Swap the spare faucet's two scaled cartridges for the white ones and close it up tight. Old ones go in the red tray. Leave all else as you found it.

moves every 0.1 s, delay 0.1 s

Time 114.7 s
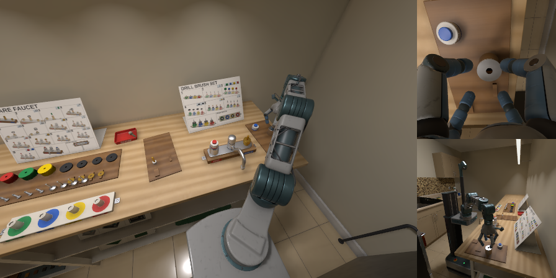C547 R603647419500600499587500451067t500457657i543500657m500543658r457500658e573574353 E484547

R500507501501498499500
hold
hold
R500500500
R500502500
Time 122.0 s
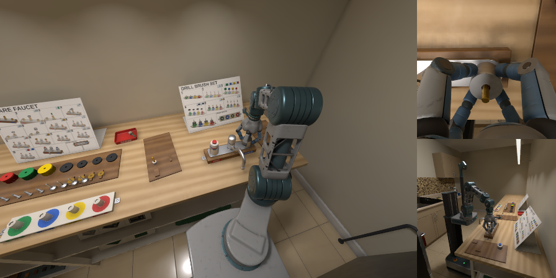C547 R555650390500600500587500451046t500467657i532500657m500532658r467500657e552551326 E484547

R500497500500502500500t500492500i508500500m500510500r493500500
R500492500t500494500i507500500m500508499
R500486500500497500500m500505499
R500481500500495500500m500501500
R500473500500496500500
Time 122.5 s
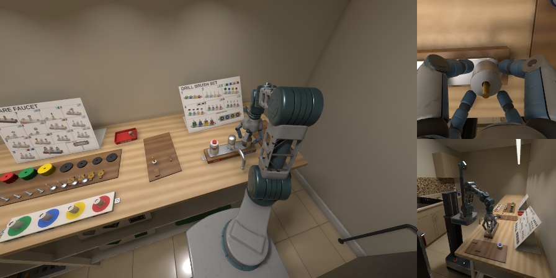C547 R555647390500600500586500450063t500459657i540500657m500541657r459500657e551551325 E484547

R501467502
R507471513
R515479526
R523489539
R527496546
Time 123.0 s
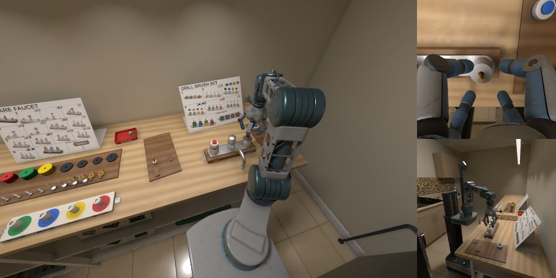C547 R558633395500600500588500453063t500459657i541500657m500541658r459500657e552551325 E484547

R528504549
R528509549
R527516548
R526523545
R521532537
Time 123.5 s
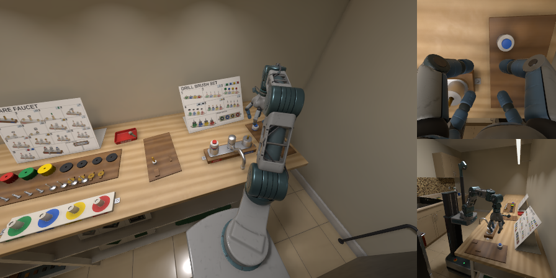C547 R572635419499600499588500453063t500459657i541500657m500541658r459500657e558564350 E484547

R516537528
R509530516
R503519507
R501508502
R500503500
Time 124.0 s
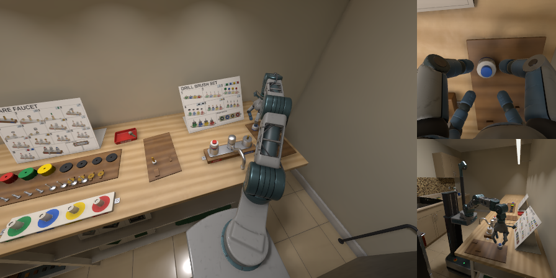C547 R579649432500600499588500453063t500459657i541500657m500541658r459500657e561578362 E484547

hold
hold
R499514500e503503500
R499527501e503506502
R500532500e502507503
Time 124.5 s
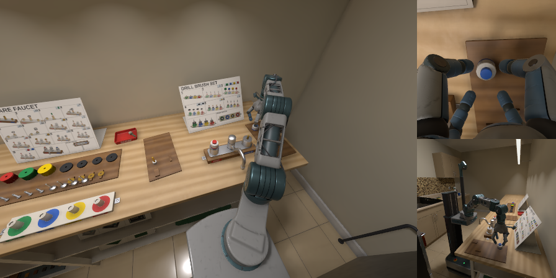C547 R579652432500600500588500453063t500459657i541500657m500541658r459500657e562579362 E484547

R500526500e501506503
R499516500e501504501
hold
R500500500
hold
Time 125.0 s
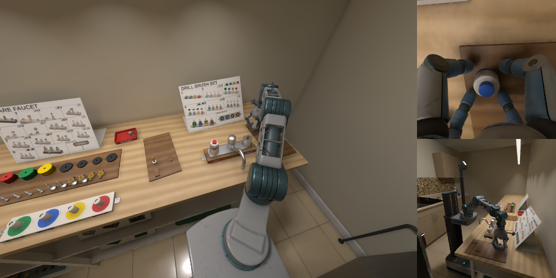C547 R579663432500600500588500453063t500459657i541500657m500541658r459500657e562581364 E484547

Rt500504500i496500500m500495500r505500500
hold
Ri496500500m500495500
Rt500504500i496500500m500495500r505500500
Ri496500500m500495500
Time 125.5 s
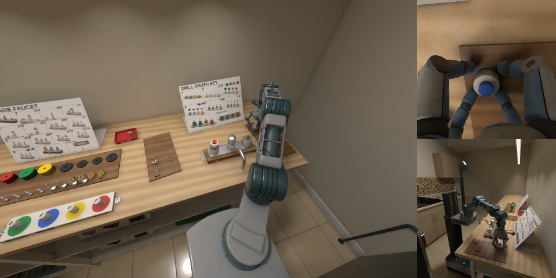C547 R579663432500600500588500453055t500463657i537500657m500536658r463500657e562581364 E484547

Rt500504500i496500500m500495500r504500500
Rt500504500i496500500m500495500r504500500
Ri496500500m500495500r504500500
Rt500503500i496500500m500495500r504500500
Rt500503500i496500500m500495500r504500500
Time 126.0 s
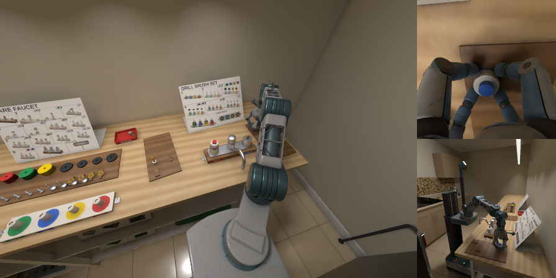C547 R579663432500600500588500453042t500468657i531500657m500529658r470500657e562581364 E484547

Rt500503500i496500500m500495500r504500500
Rt500499501i496500501m500499500r500500501
Rt500503499i495500498m500493497r506500498
Rt500513494i481500491m500478489r521500490
Rt500519492i474500486m500471485r529500485
Rr527500486
R500498500t500516493m500473486
R500491500
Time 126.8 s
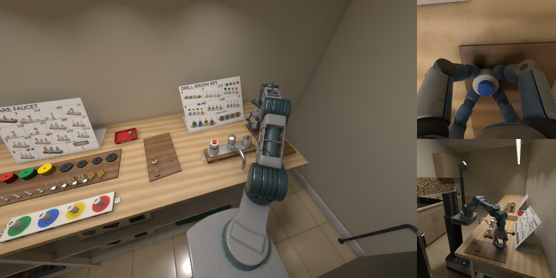C547 R579663432500600500588500453034t500472656i527500657m500525657r473500657e562581364 E484547

R500481500
R500471500
R499465499
R496460494
R493457488
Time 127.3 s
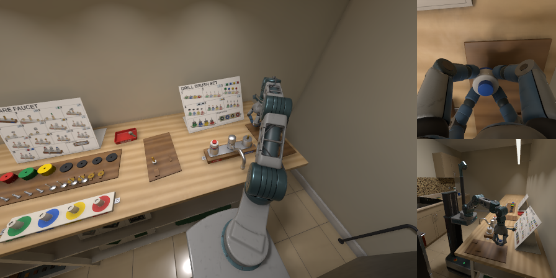C547 R579650432500600500588500453034t500472656i527500657m500525657r473500657e561576361 E484547

R488460479
R483466471t500518492i472500485m500470483r530500484
R479473464t500521490i469500482m500467480r533500481
R478480460t500523488i466500479m500464477r536500478e491468459
R476487458e492473458
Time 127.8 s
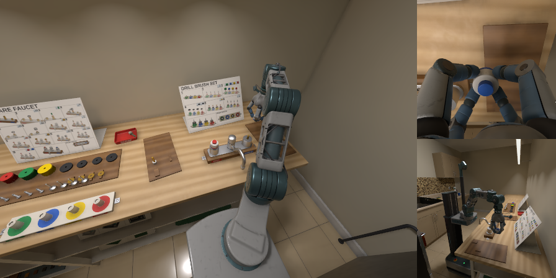C547 R571632418500600501588500453034t500472656i526500656m500525657r473500657e556560344 E484547

R476491457499500500500e492477458
R475496457t500522489
R475502457
R479509462
R483514471
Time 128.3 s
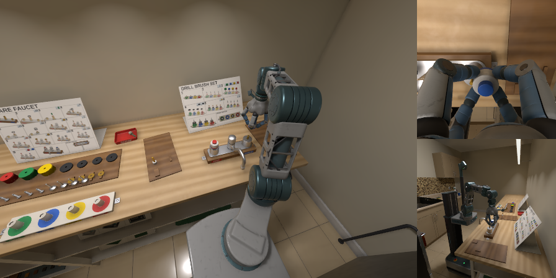C547 R560629398501600501588500453034t500472656i526500656m500525657r473500657e552551326 E484547

R490513484
R496509495
R500505499
hold
R500500500
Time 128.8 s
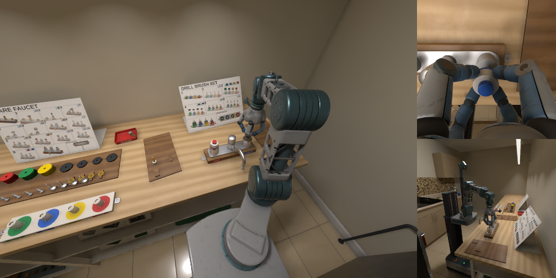C547 R555634389500600500588500453034t500472656i526500656m500525657r473500657e551549320 E484547

hold
hold
hold
R501502499
R502505499
R501507499
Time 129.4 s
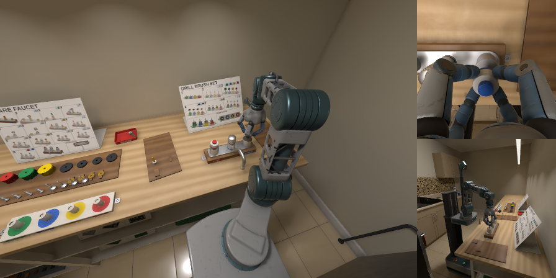C547 R555635389500600500588500453034t500472656i526500656m500525657r473500657e551549320 E484547

R500507500
R500505500
hold
hold
hold
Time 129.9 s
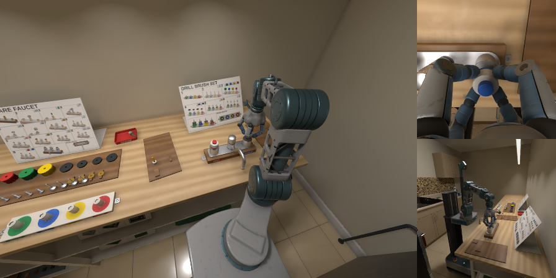C547 R555638389500600500588500453034t500472656i526500656m500525657r473500657e551550321 E484547

R500506500
R500512500
R500512500
R500508500
R500504500
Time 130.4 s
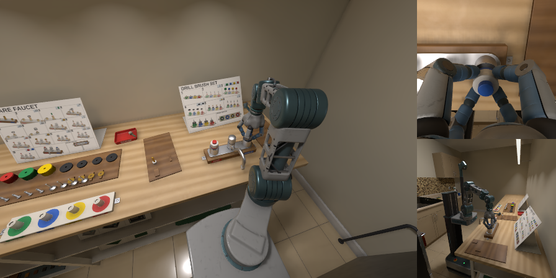C547 R555642389500600500588500453034t500472656i526500656m500525657r473500657e552550322 E484547

hold
hold
R500501500500502500500t500511495i482500491m499480490r520500490
R500501500500503500500t500499500i501500500m500499500r500500501
R500501500500503500500t500498500i502500500m500502500r498500500
R499501500500503500500t500496500i504500500m500504500r496500500
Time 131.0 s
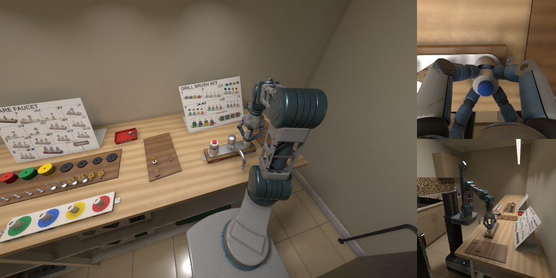C547 R556642389500600500587500451035t500471656i527500657m500525657r473500657e551550323 E484547

R499498500t500492500i509500500m500512499r490500499
R500491500t500491501i510500501m500513500r489500500
R501479499500498500500t500495501i507500501m500509500r493500500
R498469499500495500500m500503500
R488467496
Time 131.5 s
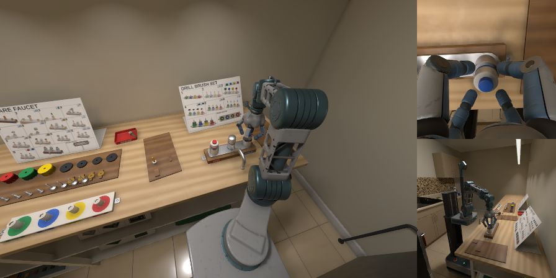C547 R555638389500600500586500450058t500461657i537500657m500538657r462500657e551550321 E484547

R475471493500498500500
R463479490e491498487
R455486487e490499488
R452493486
R451497486
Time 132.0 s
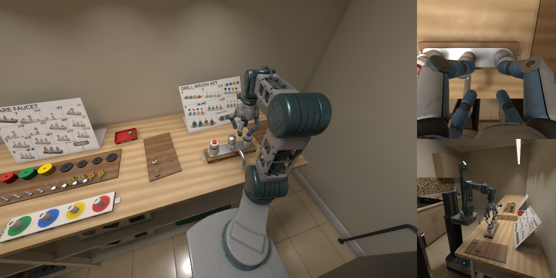C547 R541625385500600501588500453058t500462657i538500658m500539657r462500657e547548314 E484547

R451501486
R452504486
R453510486
R457514487
R470516491
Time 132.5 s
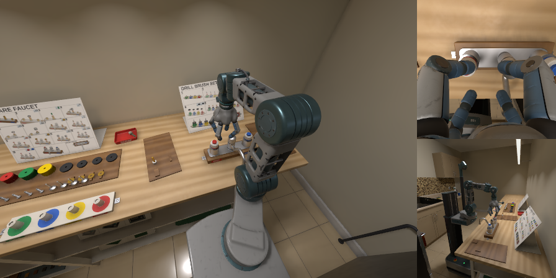C547 R516626378501600501588500453058t500462657i538500658m500539657r462500657e540548310 E484547

R485515496
R495509499
hold
hold
R501500500
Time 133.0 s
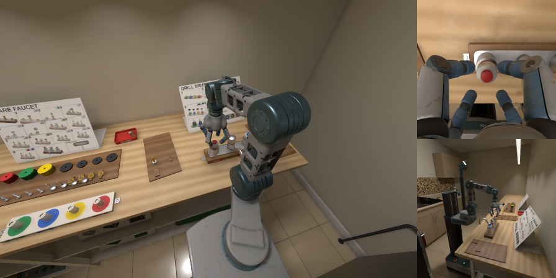C547 R507632375500600500588500453058t500462657i538500658m500539657r462500657e536548312 E484547

R501502500
R501511500
R500520500e501500508
R500524500
R501521500
